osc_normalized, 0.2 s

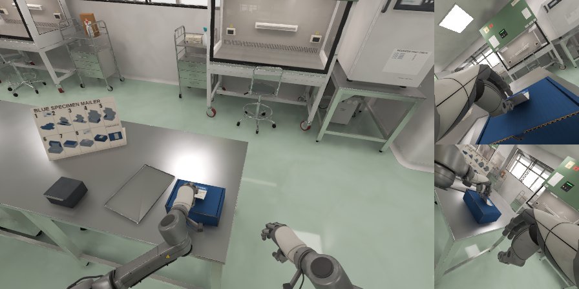R 510 -244 191, 22 15 -97, 81 53 26, 40, tips 14 23 134, 25 79 136, 6 78 135, -11 79 131. L 679 79 127, 58 2 -82, -81 -10 -58, 11, tips 16 -36 134, 25 -62 135, 6 -64 135, -11 -63 131. Base. Camera 178 -121 894, 73 15 -66, 23 -97 3

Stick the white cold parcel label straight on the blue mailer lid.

[0.000, 0.000, 0.000, 0.000, 0.000, 0.000, 0.23, 0.000, 0.000, 0.000, 0.000, 0.000, 0.000, 0.000, 0.000, 0.000, 0.000, 0.000, 0.000, 0.026, 0.000, -0.024, -0.008, 0.200, -0.029, 0.59, -0.003, 0.030, 0.000, -0.001, -0.023, 0.000, 0.000, -0.013, 0.000, 0.000, -0.023, 0.002, 0.000, 0.000, 0.000]
